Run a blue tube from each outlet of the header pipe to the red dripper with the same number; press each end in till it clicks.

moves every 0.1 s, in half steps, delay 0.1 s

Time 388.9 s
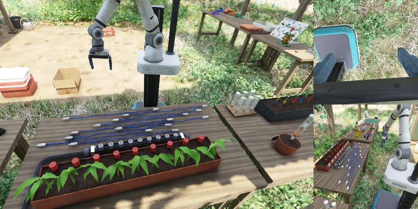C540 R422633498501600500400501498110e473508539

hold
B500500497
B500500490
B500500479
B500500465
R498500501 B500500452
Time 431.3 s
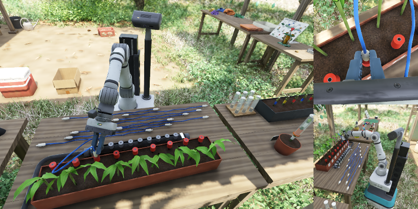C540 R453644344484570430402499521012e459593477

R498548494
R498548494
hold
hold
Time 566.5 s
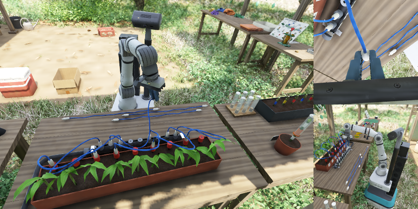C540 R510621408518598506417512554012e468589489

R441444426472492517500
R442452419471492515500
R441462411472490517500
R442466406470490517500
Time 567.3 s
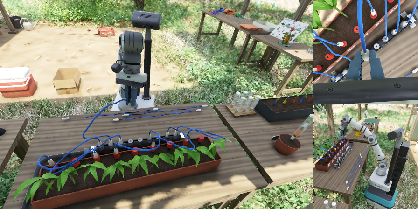C540 R485604372496594466407510536012e469597470

R484506433471492515500
R501522446471490515500
R520548467471490515500
R536572487473492514500
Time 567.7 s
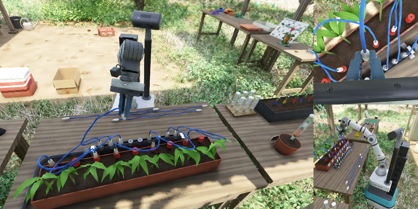C540 R483609357488583445404504528012e469595474

R540584498477492513500
R536590499483492511500
R526586497486494507500
R519576493489496504500
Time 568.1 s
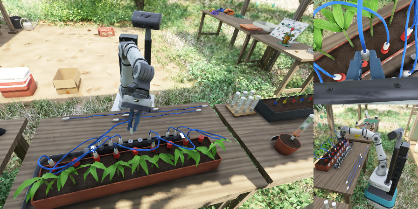C540 R489625357484573434403500523012e469591483

R510562492494498502500
R503548490
R499532492
R498522494
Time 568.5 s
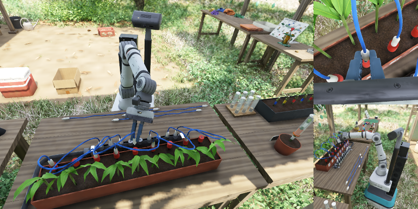C540 R491638355484571431402499522012e469591484

hold
hold
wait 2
R500500500
R500504500
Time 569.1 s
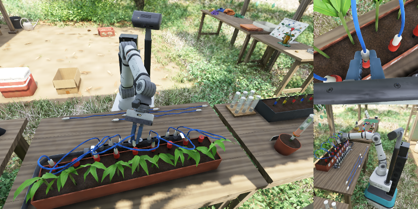C540 R491639354484571431402499522012e469591483

R502508499
R504514499
R504518500
R503516501
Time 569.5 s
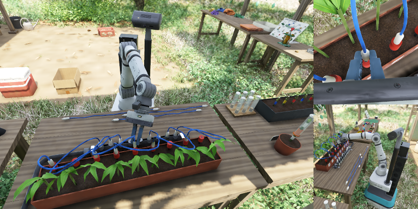C540 R492642354484571431402499522012e470592483

R502512499
R500512500
R500510500
R500506500
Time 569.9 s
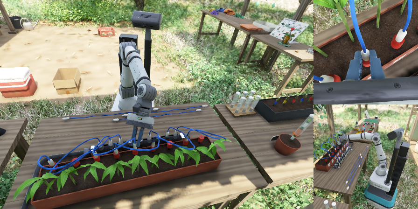C540 R492644354484570431402499522012e470592483

hold
hold
R500514500
R499524498504498500500
R499536496506498500500
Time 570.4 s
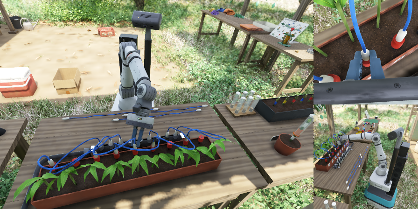C540 R492645354484570430402500522012e470592482

R498544494508500499500
R498544494
R498540494
hold
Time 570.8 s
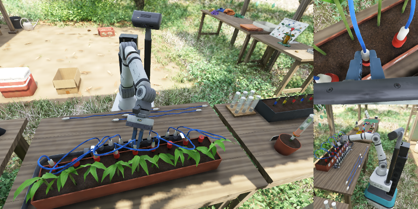C540 R492647354485570430402500521012e470592482

R498538494
R499530496
R499518498504502500500
R499506498503502501500
R500498500501500502500
R500494500
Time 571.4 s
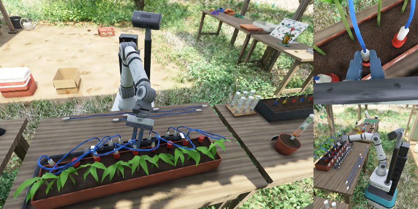C540 R492647354485570430402500521012e470592482

hold
hold
R501494502498500501516
hold
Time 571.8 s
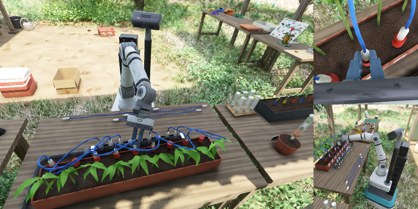C540 R492647354484571431402499521012e470592482

hold
hold
hold
hold
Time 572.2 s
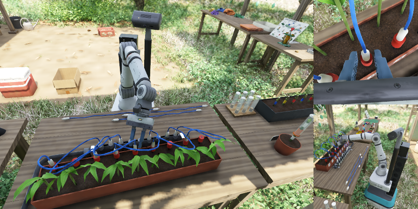C540 R492646354484570430402499521028e470592483

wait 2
R500494506
R501486515
R503476526503498501500
R506470534506494504500
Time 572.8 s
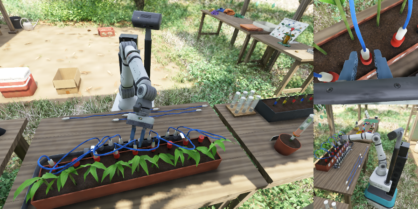C540 R492644356484570430402499521028e469591485

R504466541510488511500
R502464546514484514500
R500466547517480517500
R498470546520478518500
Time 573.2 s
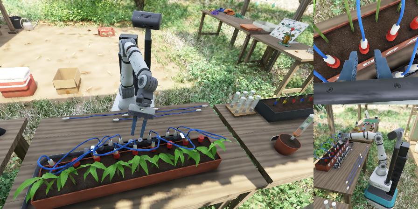C540 R493637364485574434401491513028e468589490

R497472544522478520500
R497472544522478520500
R496474542520476520500
R494480543520476520495
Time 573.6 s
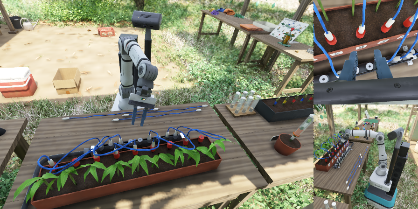C540 R492630375484582445404475491028e466588495

R490488542520478520500
R487500541520478520500
R483514540520476520500
R480524539522476520500
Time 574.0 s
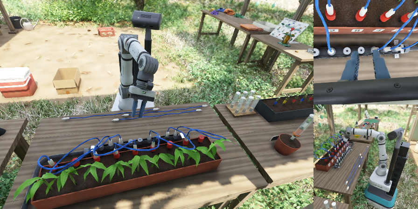C540 R490629384480586454412464470023e465587498

R479528540522478520500
R476530539520478520500
R477530541520478520500
R478530538520478520500
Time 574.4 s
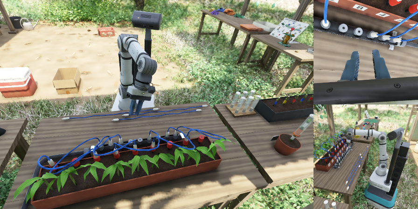C540 R486634392475589462423458451023e464587500

R478530538520476520500
R476530539520476520500
R476530539520478520500
R478528538522478520500
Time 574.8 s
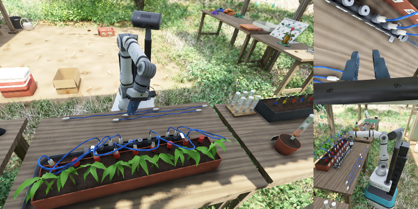C540 R480642401466590472443457430023e463586504

R476528539522478520500
R476528539520476520500
R478528538520476520500
R478528538520478520500
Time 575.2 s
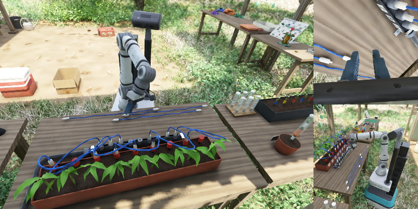C540 R476647409459588479460461417023e462586507

R476528539520478520500
R476526539520476520500
R477526536520476520500
R477528536520478520500
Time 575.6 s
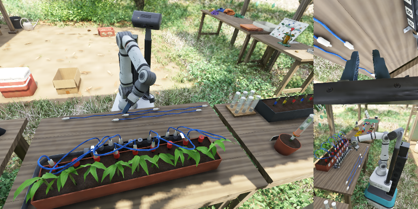C540 R470654418447584484484471406023e461585511

R477528536520478520500
R478530534520478520500
R482538526520478520500
R486544520520478518500
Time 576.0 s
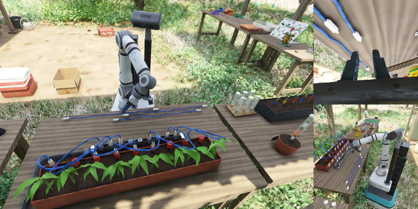C540 R465660426438577486504485401023e460585512

R492546512516482515500
R496544506513486512500
R498534501510490509500
R498522501506494504500
